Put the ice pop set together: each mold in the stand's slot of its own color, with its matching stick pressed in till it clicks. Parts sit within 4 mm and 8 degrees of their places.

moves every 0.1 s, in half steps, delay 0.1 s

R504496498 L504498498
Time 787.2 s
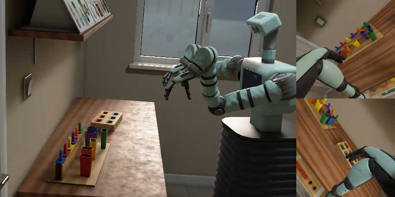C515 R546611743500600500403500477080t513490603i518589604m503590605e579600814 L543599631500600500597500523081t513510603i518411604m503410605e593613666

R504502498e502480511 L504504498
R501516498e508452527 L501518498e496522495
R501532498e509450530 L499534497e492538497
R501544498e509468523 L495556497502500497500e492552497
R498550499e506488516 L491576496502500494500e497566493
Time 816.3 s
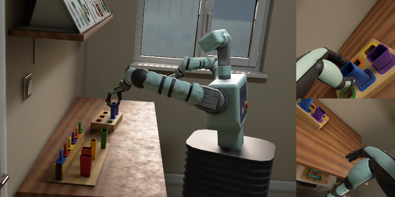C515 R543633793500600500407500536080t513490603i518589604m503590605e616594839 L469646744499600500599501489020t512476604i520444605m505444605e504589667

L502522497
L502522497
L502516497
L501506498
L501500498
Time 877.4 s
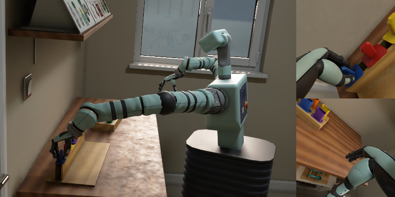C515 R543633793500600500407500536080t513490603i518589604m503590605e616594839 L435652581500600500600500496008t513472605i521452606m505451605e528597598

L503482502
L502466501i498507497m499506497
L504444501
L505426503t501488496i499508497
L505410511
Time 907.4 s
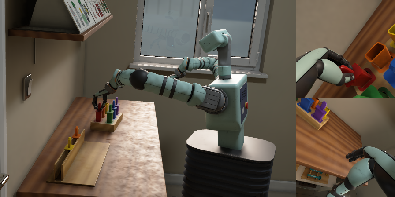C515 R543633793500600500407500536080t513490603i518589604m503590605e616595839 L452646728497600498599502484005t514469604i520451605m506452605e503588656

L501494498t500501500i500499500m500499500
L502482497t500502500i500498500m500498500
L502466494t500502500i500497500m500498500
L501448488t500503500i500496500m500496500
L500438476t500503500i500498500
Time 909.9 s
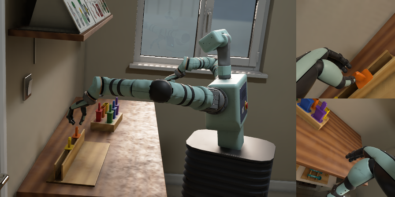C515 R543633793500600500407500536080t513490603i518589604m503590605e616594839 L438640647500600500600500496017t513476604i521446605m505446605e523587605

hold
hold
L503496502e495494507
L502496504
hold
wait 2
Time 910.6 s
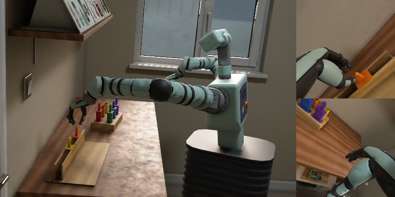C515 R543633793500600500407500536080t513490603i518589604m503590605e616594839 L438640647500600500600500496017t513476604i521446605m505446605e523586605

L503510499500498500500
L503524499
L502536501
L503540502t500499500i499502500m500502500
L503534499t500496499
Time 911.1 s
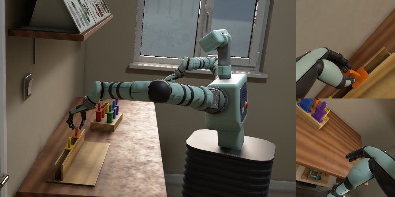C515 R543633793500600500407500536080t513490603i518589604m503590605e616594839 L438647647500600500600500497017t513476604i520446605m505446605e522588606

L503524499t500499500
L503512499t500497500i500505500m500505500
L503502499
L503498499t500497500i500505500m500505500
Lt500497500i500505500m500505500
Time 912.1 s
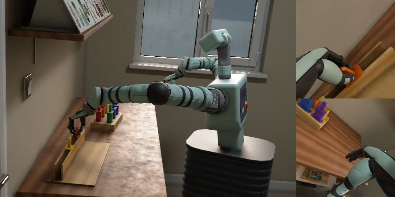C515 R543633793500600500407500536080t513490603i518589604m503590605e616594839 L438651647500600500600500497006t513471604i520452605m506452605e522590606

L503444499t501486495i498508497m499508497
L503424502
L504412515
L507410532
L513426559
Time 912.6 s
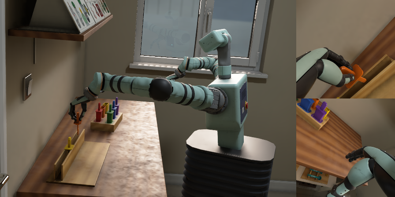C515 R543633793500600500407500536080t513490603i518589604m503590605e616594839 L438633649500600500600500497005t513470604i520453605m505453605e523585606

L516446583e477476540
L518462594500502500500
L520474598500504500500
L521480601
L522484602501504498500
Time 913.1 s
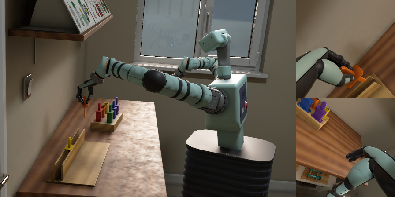C515 R543633793500600500407500536080t513490603i518589604m503590605e616595839 L442622674500600500600500495005t513470604i520453605m505453605e517580616

L522484600
L520484598502504501500
L521486601502504501500e478486575
L521486601500504500500
L522486600500504500500
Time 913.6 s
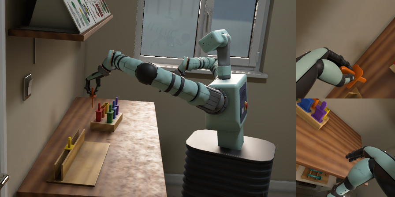C515 R543633793500600500407500536080t513490603i518589604m503590605e616594839 L446619702501600500600499492005t513470604i520453605m505453605e510576634

L522486600502504501500
L522486600502504501500
L520492598502504501500
L520504598
L521516594502502501500
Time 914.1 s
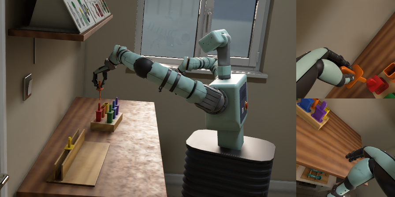C515 R543633793500600500407500536080t513490603i518589604m503590605e616594839 L451617731501600500599499488005t513470604i520453605m505453605e507575657

L517532574
L511546551502502501500
L505544525
L503532507e499514512
L502516497
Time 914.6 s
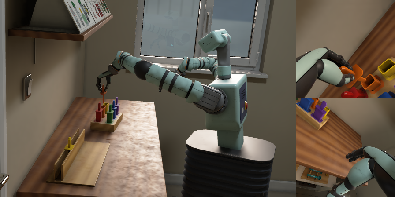C515 R543633793500600500407500536080t513490603i518589604m503590605e616594839 L454627747501600501599499487005t513470604i520453605m505453605e507581674

Lt500486495
L502498497
hold
hold
hold
L502496494
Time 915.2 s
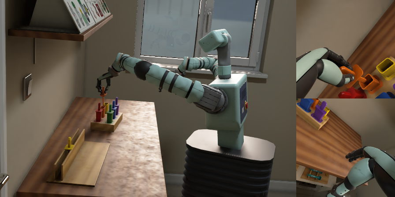C515 R543633793500600500407500536080t513490603i518589604m503590605e616594839 L454628747501600501599499487005t513470604i519453605m505453605e507581674

L501496491
hold
hold
hold
L502506497499502502500
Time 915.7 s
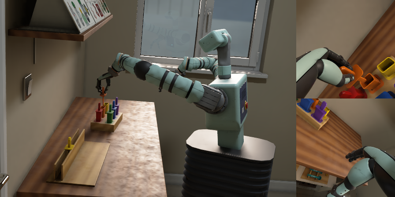C515 R543633793500600500407500536080t513490603i518589604m503590605e616594839 L454628746501600501599499487005t513470604i519453605m505453605e507581673

L504514498499506504500
L504524498499508504500
L502532497499506504500
L502536497499506504500
L504538498499506504500
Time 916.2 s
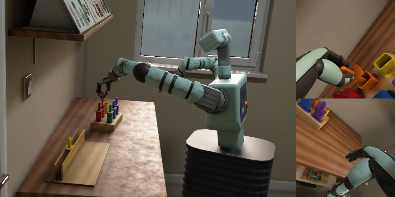C515 R543633793500600500407500536080t513490603i518589604m503590605e616594839 L454635746497600500598503482005t513470604i519453605m505453605e506583672

L503534499501504503500
L501528498
L502522497
L502522497
L502522497
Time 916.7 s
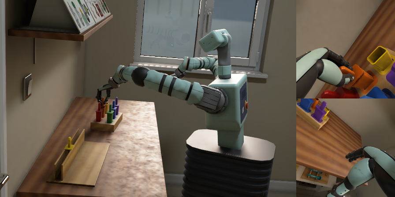C515 R544633793500600500407500536080t513490603i518589604m503590605e616594839 L454644746495600500598504480005t513470604i519453605m504453605e505589672

L499518497
L501514496
L501508496
hold
hold
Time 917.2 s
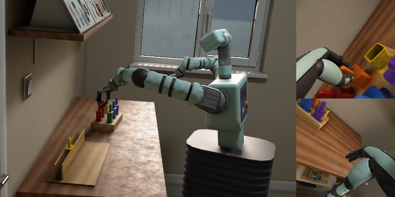C515 R544633793500600500407500536080t513490603i518589604m503590605e616594839 L454646746495600500598505480005t513470604i519453605m504453605e505590672

L502506497500500500500t499490497i499506498m500505498
L502502497t500497499i500502499m500502499
L501500496t500501500i500499500m500499500
L499494497t500501500i500499500m500499500
L502482497t500501500i500498500m500498500
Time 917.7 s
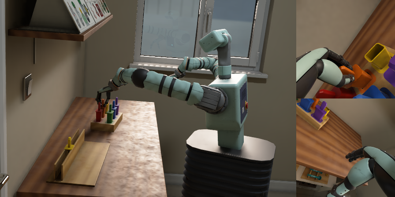C515 R543633793500600500407500536080t513490603i518589604m503590605e616594839 L454646746495600500598505480008t512472604i520452605m505452605e505590672

L502464497t500502500i500498500m500498500
L502440489t500504500i500496500m500496500
L500426476t500503500i500495500m500495500e505462482
L494436445e502462455
L489454413
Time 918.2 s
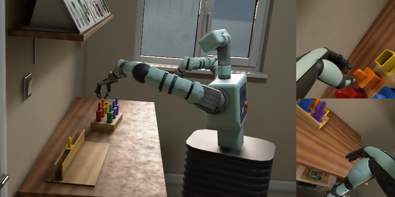C515 R543633793500600500407500536080t513490603i518589604m503590605e616594839 L453632741495600500598505480017t512476604i520446605m505446605e505581665

L484474395501498498500m501499500
L483490389499496497500
L485500391
L485504391498496499500
L485504391499494497500
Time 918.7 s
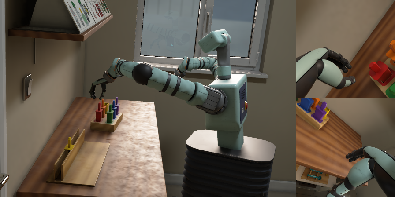C515 R543633793500600500407500536080t513490603i518589604m503590605e616594839 L449630711495600500598505482018t512476604i520446605m506446605e507580639

L487504392499494497500
L487506392499494497500
L485506391499494497500e527502436
L484504392499494497500
L485504393499494497500
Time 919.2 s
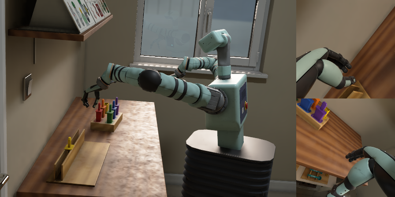C515 R543633793500600500407500536080t513490603i518589604m503590605e616594839 L445631681497600500599503487018t512476604i520446605m506446605e515581618

L485506393
L485504393498496499500
L485504393498494499500
L485504393501494498500
L487504394501494498500
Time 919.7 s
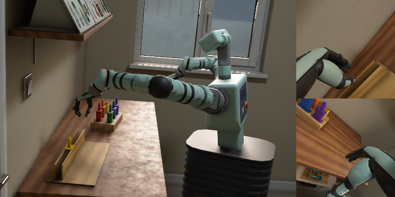C515 R543633793500600500407500536080t513490603i518589604m503590605e616594839 L442634654499600500600501492018t512476604i520446605m506446605e523583607

L487504394
L485504393498496499500
L487506394
L488510404
L489514420
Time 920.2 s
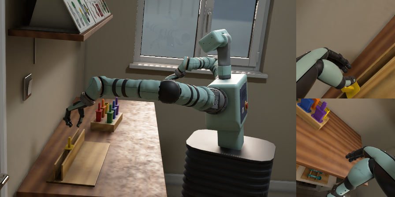C515 R543633793500600500407500536080t513490603i518589604m503590605e616594839 L438636625500600500600500495018t512476604i520446605m506446605e531585599

L495514443499498502500
L498514467
L500506486
hold
hold
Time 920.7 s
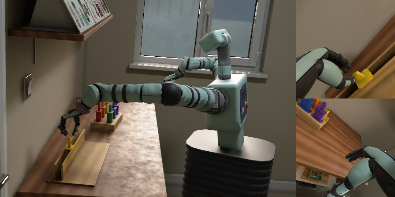C515 R543633793500600500407500536080t513490603i518589604m503590605e616594839 L436640613500600500600500496018t512476604i520446605m506446605e532587597

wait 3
L504496505
hold
L502496504
hold
hold
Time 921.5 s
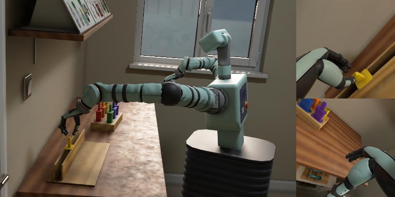C515 R543633793500600500407500536080t513490603i518589604m503590605e616594839 L436640614500600500600500496018t512476604i520446605m506446605e532587598

L503510499
L503524499e490498508
L502536501500498500500e491506506
L502540501t500499500i500502500m500502500e489512505
L504534501t501497499m500502499
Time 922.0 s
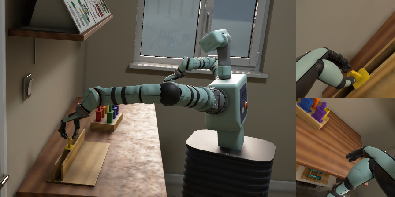C515 R543633793500600500407500536080t513490603i518589604m503590605e616594839 L436645614500600500600500496018t512476604i520446605m506446605e531588598

L504522501t500499500m500502500
L502512501t500497500i500505500m500505500
L502502501t500498501
Lt500497501i500505500m500505500
Lt500496500i500505500m500505500
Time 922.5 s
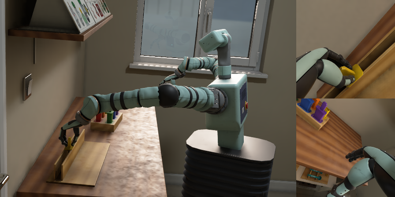C515 R543633793500600500407500536080t513490603i518589604m503590605e616594839 L436652614500600500600500497009t513473604i520451605m506451605e530589598

Lt500495500i500505500m499500500
Lt500496499i500502499m500502499
L503494499t501491497i499504498m499505497
L503484499t502485494i498507496m500508496
L504466501
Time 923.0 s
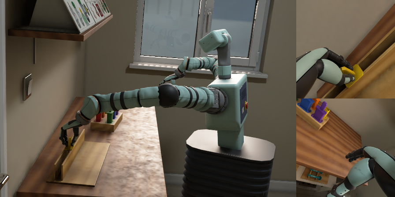C515 R543633793500600500407500536080t513490603i518589604m503590605e616594839 L436652614500600500600500497006t513471605i520453606m505452605e530589598

L503440502t501485495i498508497m499508497
L502420504
L504406512
L507402529
L511418558
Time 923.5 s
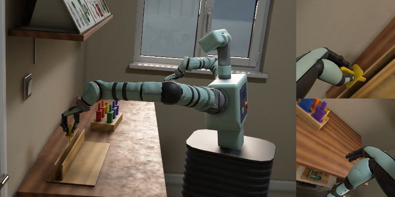C515 R543633793500600500407500536080t513490603i518589604m503590605e616594839 L436635615500600500600500497005t513470605i520453605m504453605e532585598

L514440582500502500500
L517460596
L518474604501502498500e476486528
L517484606501502498500e473486532
L517488606500502500500e471488536
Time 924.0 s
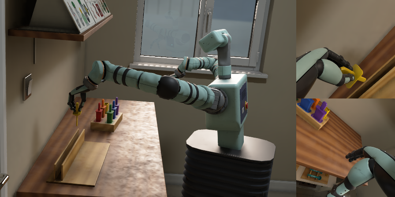C515 R543633793500600500407500536080t513490603i518589604m503590605e616595839 L440620641500600500600500495005t513470605i520453605m504453605e527581604

L520490606500504500500
L520490606
L519492607501504498500
L517492606503506499500
L518492604
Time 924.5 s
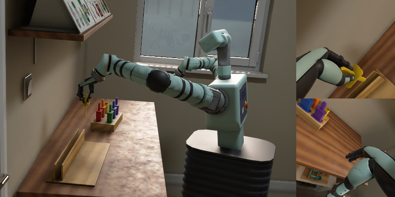C515 R543633793500600500407500536080t513490603i518589604m503590605e616594839 L443618668501600500600499493005t513470605i520453605m504453605e520578613

L518492604500504500500
L518490604500504500500e470488572
L520490606502504501500e474484577
L518490604502504501500
L520492603502504501500
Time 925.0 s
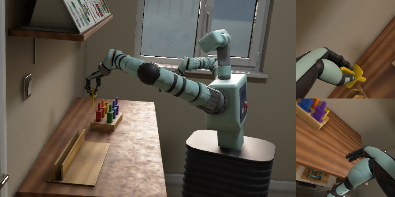C515 R543633793500600500407500536080t513490603i518589604m503590605e616594839 L447617697501600500599499489005t513470605i520453605m504453605e512575631

L520492603500504500500
L518492604500504500500
L518492604502504501500
L518490604502504501500
L520492603502504501500
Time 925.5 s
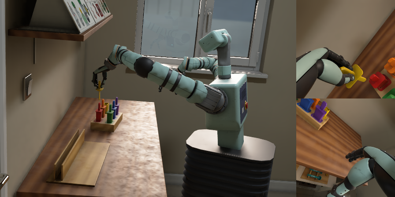C515 R543633793500600500407500536080t513490603i518589604m503590605e616594839 L451615727501600500599499485005t513470605i520453605m504453605e508574656

L518498602
L518508602t500485494
L517522596502502501500
L513540577
L510552553
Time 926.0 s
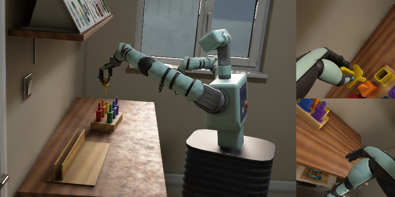C515 R543633793500600500407500536080t513490603i518589604m503590605e616594839 L456617757502600500599498483005t512470604i520453605m504453605e512579685

L505544525
L501532506
L502516497
hold
L501498496501500503500
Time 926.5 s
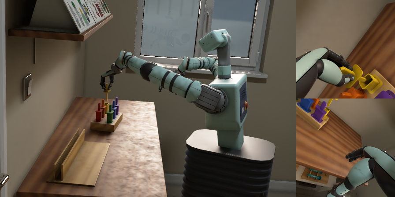C515 R543633793500600500407500536080t513490603i518589604m503590605e616594839 L457628765501600500599499483005t512470604i520453605m504453605e514586693

hold
hold
hold
hold
L502496494e503496507
L503496492
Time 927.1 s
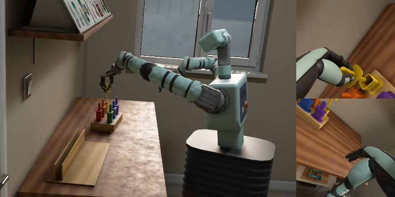C515 R543633793500600500407500536080t513490603i518589604m503590605e616594839 L456628765500600501599500483005t512470604i520453605m504453605e514586693

L503496492
hold
hold
hold
L504504498499502502500
